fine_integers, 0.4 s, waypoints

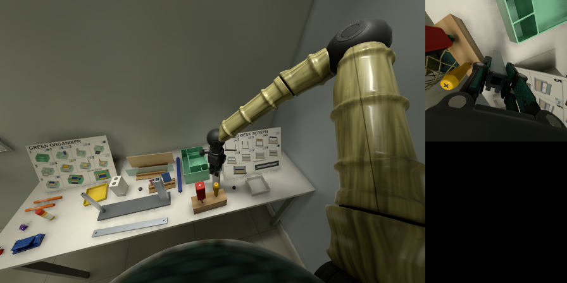R 607 -96 189, 0 0 -100, 82 -57 0, 30. Base. Camera 135 -12 825, 74 -10 -66, -14 -99 0
60729,-9557,18855,27844,14490,-1,2971,0,0,0

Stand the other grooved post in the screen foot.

63790,-6243,33208,27838,14492,10,5,16,1,-1
